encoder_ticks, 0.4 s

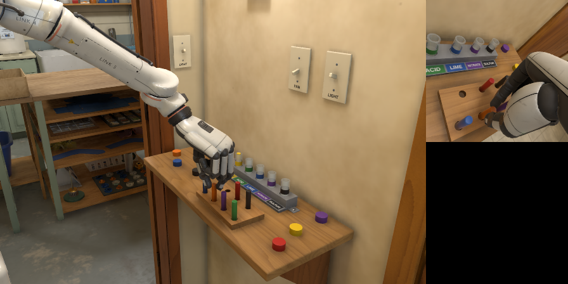R joints 2 24 101 -60 48 75, 689 -122 72, 0 0 -100, 55 -84 0, 0, tips 21 50 178, 23 82 179, 9 62 106, -14 57 94, -30 55 84. Torso joints 483. Camera 161 -786 528, 58 73 -37, 78 -62 -1
2074,2322,3202,1360,2598,2900,0,21,50,178,23,82,179,9,62,106,-14,57,94,-30,55,84,483

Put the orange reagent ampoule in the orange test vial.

2074,2320,3201,1362,2601,2895,0,22,61,173,24,72,175,9,62,98,-14,57,88,-29,57,79,483
